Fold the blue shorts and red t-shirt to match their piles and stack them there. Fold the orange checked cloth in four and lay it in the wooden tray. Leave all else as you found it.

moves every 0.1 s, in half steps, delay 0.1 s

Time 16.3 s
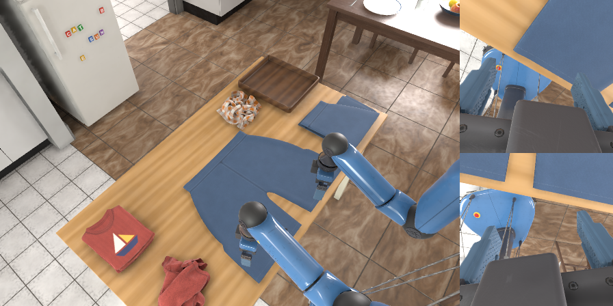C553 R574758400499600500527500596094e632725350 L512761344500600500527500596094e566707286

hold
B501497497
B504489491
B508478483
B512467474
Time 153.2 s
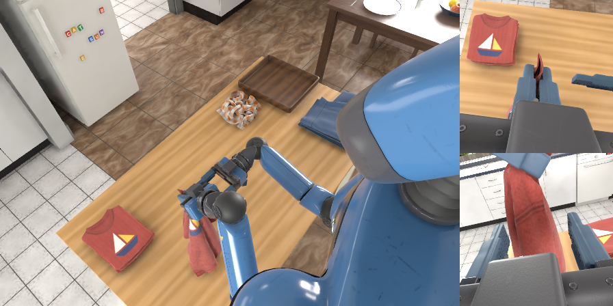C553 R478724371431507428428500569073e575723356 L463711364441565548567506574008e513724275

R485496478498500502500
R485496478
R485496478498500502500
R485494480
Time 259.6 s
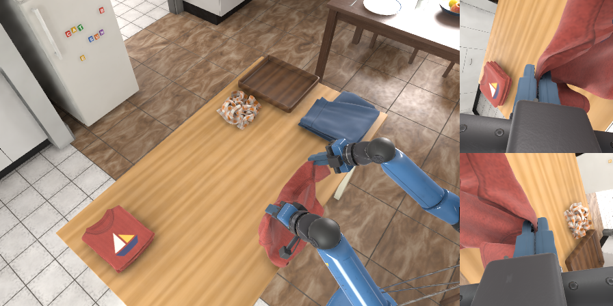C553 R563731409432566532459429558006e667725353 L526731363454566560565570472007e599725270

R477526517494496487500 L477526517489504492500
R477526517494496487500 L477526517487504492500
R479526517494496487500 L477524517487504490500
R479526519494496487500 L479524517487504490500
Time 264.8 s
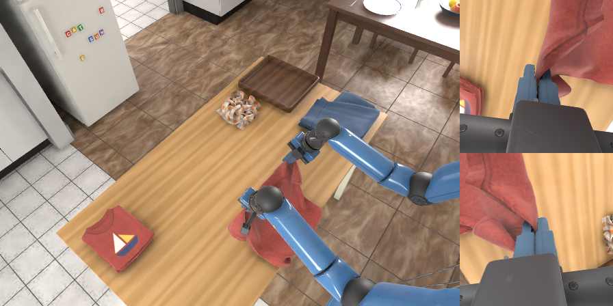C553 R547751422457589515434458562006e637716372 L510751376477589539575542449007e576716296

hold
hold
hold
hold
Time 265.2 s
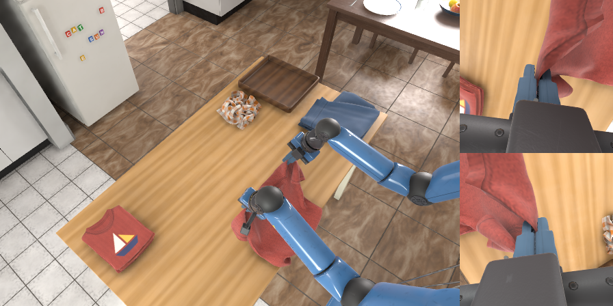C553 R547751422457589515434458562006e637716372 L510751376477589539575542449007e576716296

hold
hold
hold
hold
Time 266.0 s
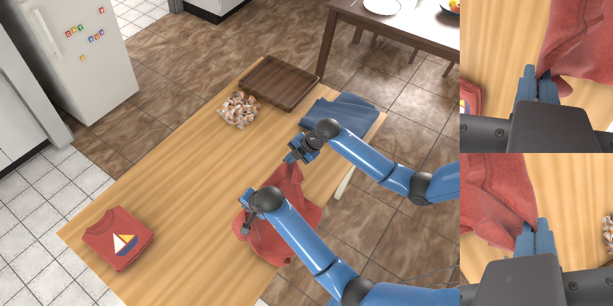C553 R547751422457589515434458563006e637716372 L510751376477589539575542449007e576716296

R505498495 L507500495 B504499500
R507500493 L507502495 B505499500
R507500493 L507502493 B506500500
R509500491 L509500491 B506500500
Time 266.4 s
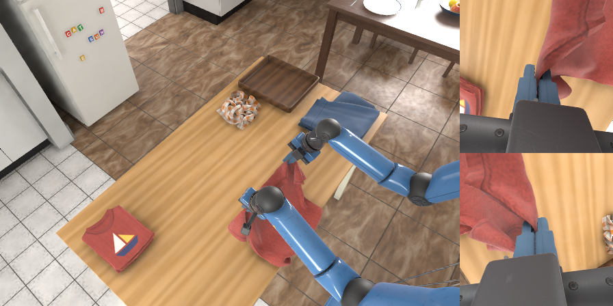C553 R547751422457589515434458562006e638717372 L510751376477589539575542449007e576717296

R510500489 L510498489 B507499500
R512500488 L512498488 B508499500
R514498488 L514498486 B509499500
R514500486 L514502486 B510499500
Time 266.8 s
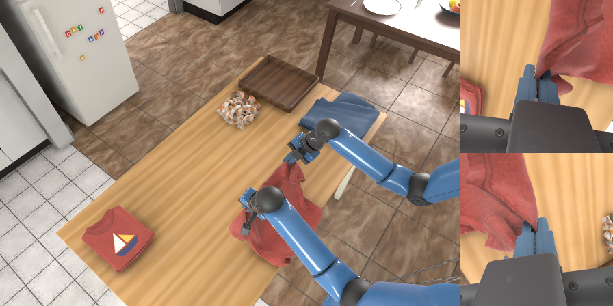C553 R547750422457589515434458562006e638718372 L510750376477589539575542449007e575718296

R514500486 L514502486 B511499500
R516500484 L516500486 B511499500
R517500482 L516500484 B512499500
R519500482 L519498480 B513499499
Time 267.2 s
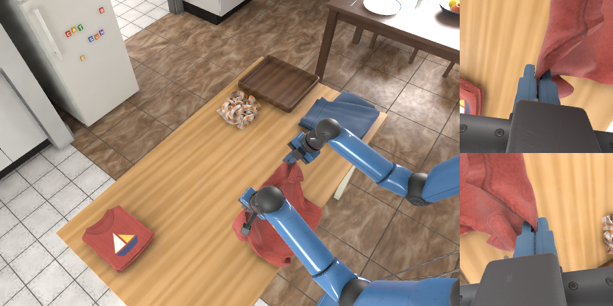C553 R547751422457589515434458563006e638720373 L510751376477589539575542449007e575720296

R519500480 L521500479 B513498499
R519500480 L521500481 B513498500
R521500481 L521500481 B514499500
R521500479 L521500481 B515499500
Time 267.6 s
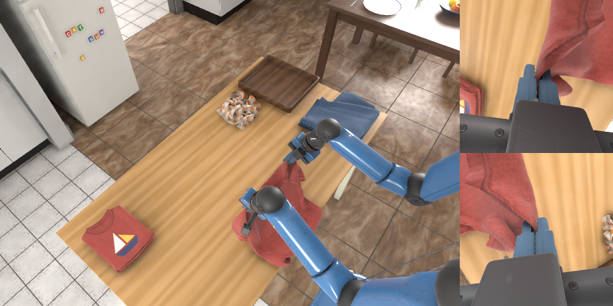C553 R547751422457589515434458563006e638721374 L510750376477589539575542449007e575722296

R521500477 L521500477 B515498500
R521500477 L520500477 B516498500
R523500477 L521500477 B516499500
R523500479 L523500477 B516499500
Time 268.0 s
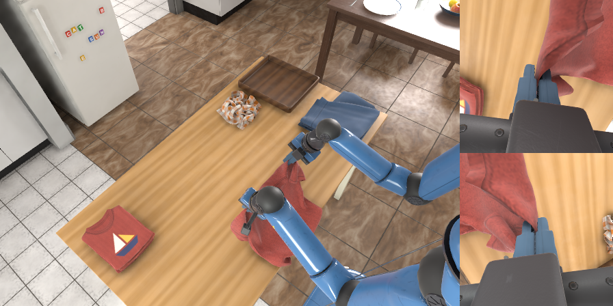C553 R547751422457589515434458563006e638723376 L510750376477589539575542448007e574723297

R523500477 L523500477 B516498500
R524498475 L525500477 B517498500
R525500477 L525500477 B517498500
R523500477 L523500477 B517498500
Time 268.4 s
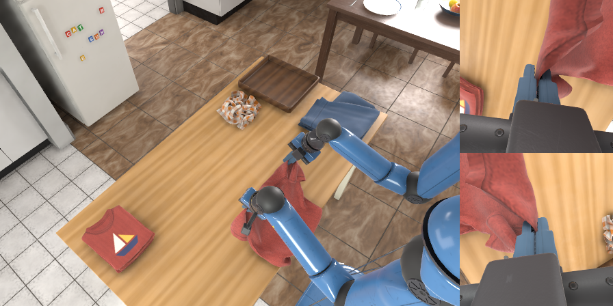C553 R547750422457589515434458563006e639724377 L510751376477589539575542449007e574724297

R523500477 L522500475 B516498499
R524500475 L524500475 B516499499
R524498475 L526500475 B516499500
R524500475 L523498477 B517498500
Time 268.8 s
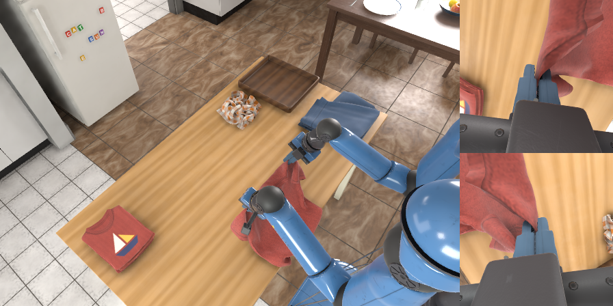C553 R547751422457589515434458563006e640725379 L510751377477589539575542448007e573725296

R523500477 L521498477 B516498500
R521500479 L521500479 B516499500
R521500479 L521500479 B515499500
R521500479 L521500479 B515498500
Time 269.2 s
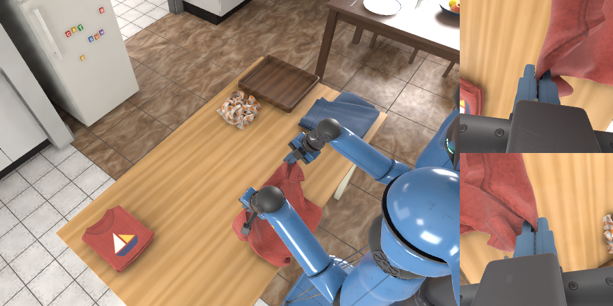C553 R547751422457589515434458563006e641725381 L510750377477589539575542448007e573725296

R523500479 L523500479 B515498500
R521498479 L523500481 B514499500
R519500480 L519500480 B513499500
R519500480 L517500480 B513498500
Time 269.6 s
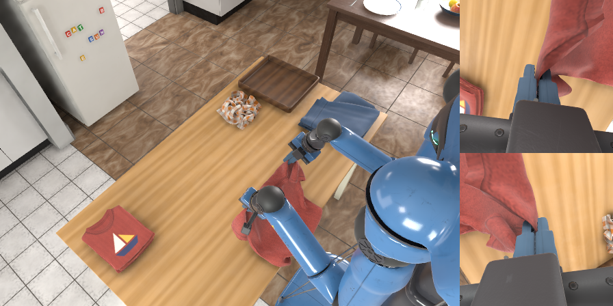C553 R547751422457589515434458563006e642724384 L510751377477589539575542448007e572724296

R519500482 L519498482 B513498500
R516500484 L518500484 B512499500
R514500484 L514500484 B511499500
R514498486 L514500484 B510499499
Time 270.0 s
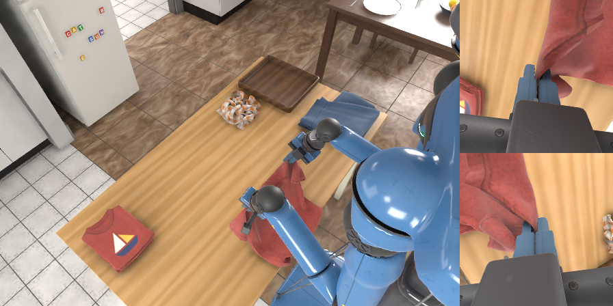C553 R547751422457589515434458563006e643724386 L510751377477589539575542448007e572723295

R514498488 L514498486 B509499499
R514500488 L512498488 B508499500
R512500488 L512500490 B508499500
R510498489 L511500492 B507500500
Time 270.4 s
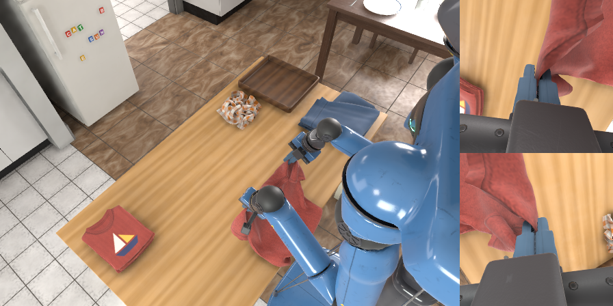C553 R548751422457589515434458563006e644723388 L510750377477589539575542448007e572722295

R507500491 L509500491 B506500500
R507500493 L507500491 B505499500
R507500493 L505500493 B504499500
R507500495 L505498497 B503500500
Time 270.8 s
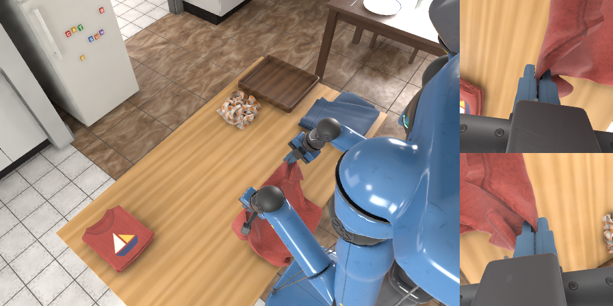C553 R547751423457589515434458563006e645723390 L510751377477589539575542448007e572722294

R505498497 L505498497 B503500500
hold
hold
L500500500
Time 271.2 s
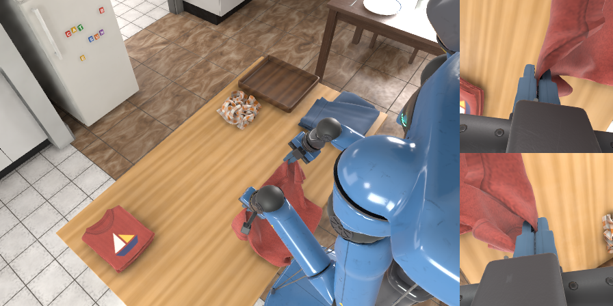C553 R547751423457589515434458563006e645722390 L510751377477589539575542448007e571721294

hold
hold
hold
hold
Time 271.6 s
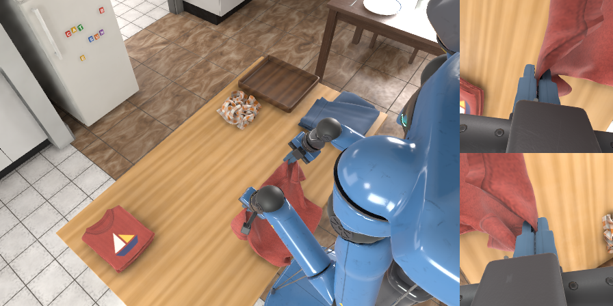C553 R547750422457589515434458563006e645722390 L510751377477589539575542448007e571721294

hold
hold
R495504503498500498500 L495504503498500498500
R489512508499500496500 L489510508496500497500
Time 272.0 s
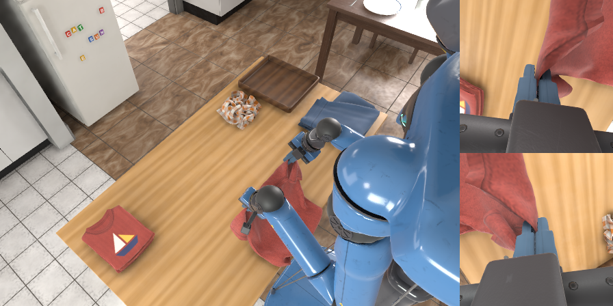C553 R547751423458589514434459563006e645722390 L510751377477589539575542448007e571721294

R482518514497498493500 L482518514493502495500
R479524517495498491500 L477524517491502493500
R477526519495498489500 L475526519491502493500
R475524519495498489500 L475524517491502495500
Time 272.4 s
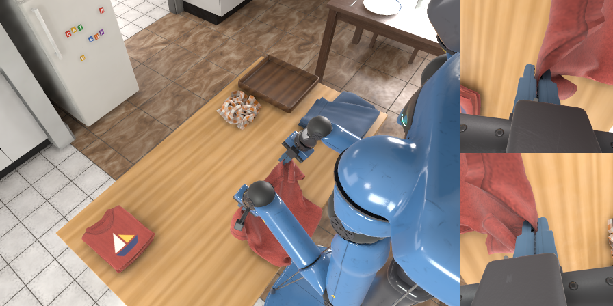C553 R543755426462592511431464563006e638724392 L506755380482592534576535445007e567723300

R475524517495498489500 L477524517491500495500
R477524517495498489500 L477524517493500493500
R479524517495498491500 L477524517493502493500
R479524517495498491500 L477524517491502493500
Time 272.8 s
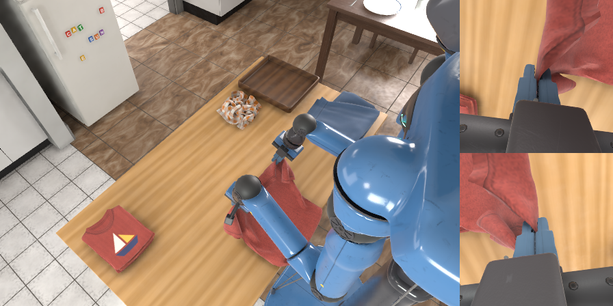C553 R538761430470595507428472563006e628725395 L501761384487595528577528442007e560725308

R477524517495500489500 L477524517491500493500
R475524519495500489500 L477524517491500495500
R477526517495498491500 L477524517491502495500
R480524515495498491500 L479524517493502493500
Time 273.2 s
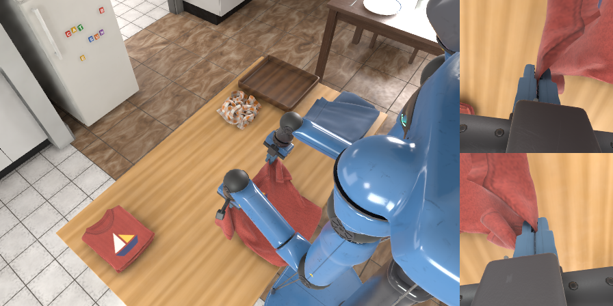C553 R532767434477597504425480563006e619725399 L495767388492597521578520440007e554725316

R482518514497500492500 L482518514495500495500
R486512510497500493500 L487512508494500497500
L495506503
R500500500 L500500502
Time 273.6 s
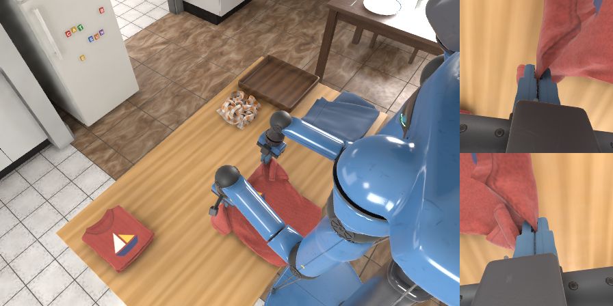C553 R529771437483599501424486563006e611724403 L492771391496598517578514439007e548724322

hold
hold
hold
hold
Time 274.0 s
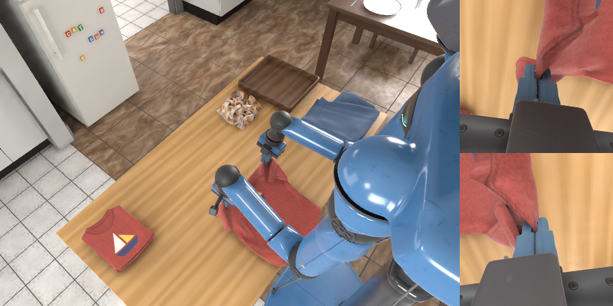C553 R529771436483598501424486563006e611724403 L492771391495598517578514439007e548724322

Re498510500 Le498510502
R500498500e498518502 L500498500e497518504
Re496524501 Le495524503
Re493528503 Le495528505
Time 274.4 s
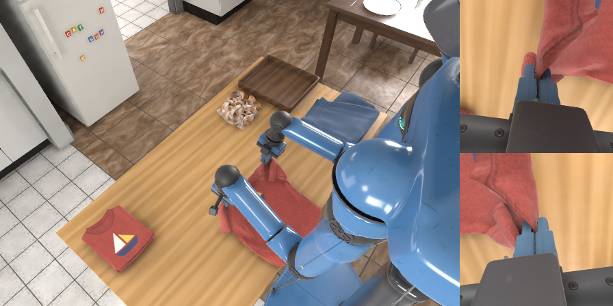C553 R529771436483598501424486563006e611726403 L492770391495598517578514439007e548726323

Re493532503 Le495532505
Re491534505 Le493534507
Re489536505 Le493536509
Re489538505 Le491538509
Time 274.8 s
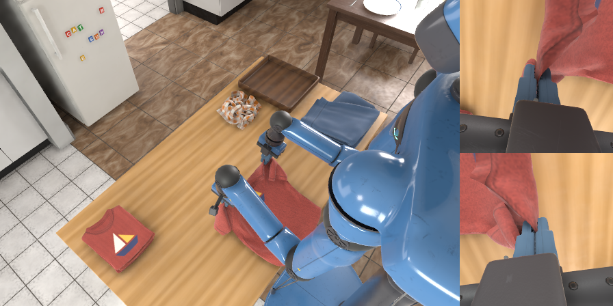C553 R529771436483598501424486563006e610733404 L492771391495598517578514439007e547733324

Re487538506 Le490538511
Re487536506 Le490536511
Re487532506 Le490532511
Re489526505 L500500500e491526509
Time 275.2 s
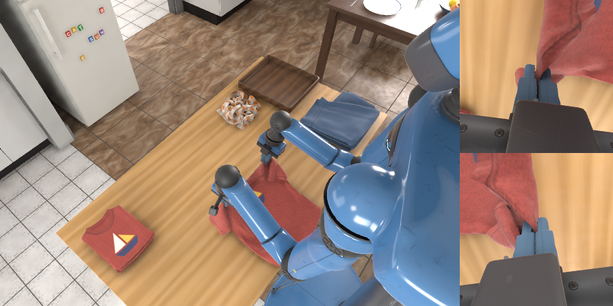C553 R529771436483598501424486563006e607741405 L492770391495598517578514439007e545741326

R500500500e491520505 Le493522507
R500502500e493516503 Le495516505
Re496510501 L500502500
hold
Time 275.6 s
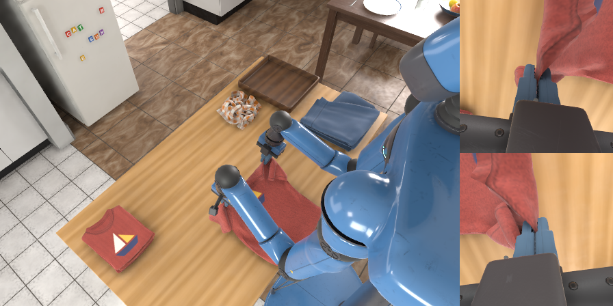C553 R529771436483598501424486563006e605746406 L492771391495598517578514439007e543747327

hold
hold
hold
hold
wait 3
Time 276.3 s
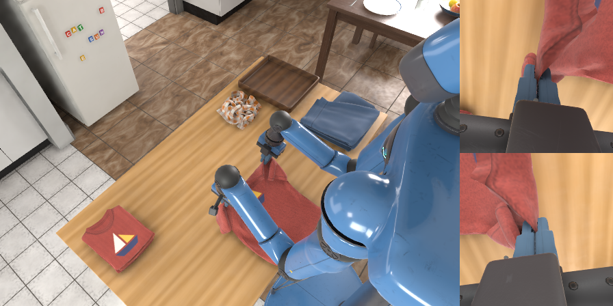C553 R529771436483598501424486563006e605746406 L492771391495598517578514439007e543747328

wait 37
R500500502
R495504505500500498500 L493502503498500500500
R486508510 L486508510496500497500
R479514517501500496500 L479514517494500497500
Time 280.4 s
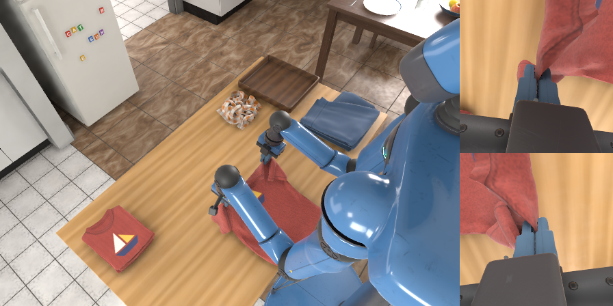C553 R529771437483599501424487563006e604746406 L491771391495599516578514439007e543747328

R475518523499500492500 L473518520494500499500
R470520524499498492500 L471520522494500499500
R470520524501498492500 L471520522492500499500
R473520522501500494500 L471518522492502499500
